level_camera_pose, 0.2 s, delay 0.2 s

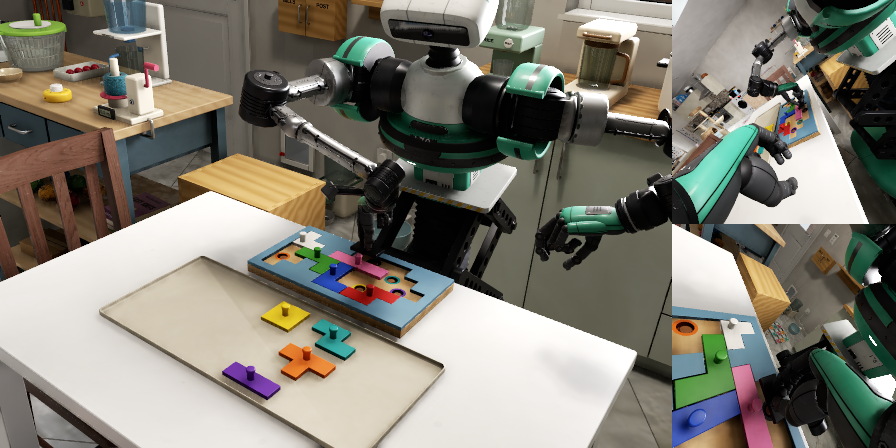R 87 671 1228, 3 100 6, -8 -5 100, 7, tips 16 34 124, 24 56 126, 6 55 125, -10 41 63, -21 39 57. L 411 576 1011, -26 96 12, 89 29 -36, 26, tips 15 -26 124, 24 -67 125, 6 -67 126, -9 -40 66, -21 -39 59. Base. Camera 737, 1 46 89, 100 -3 0
R522668557503600506492495600007t500500500i500500500m500500500r500500500l500500500 L603644503474596512589529464026t500500500i500500500m500500500r500500500l500500500 B500500500

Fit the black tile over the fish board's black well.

R522670557502600509493491599003t500502500i500498499m500499500l501500500 Lt500499500
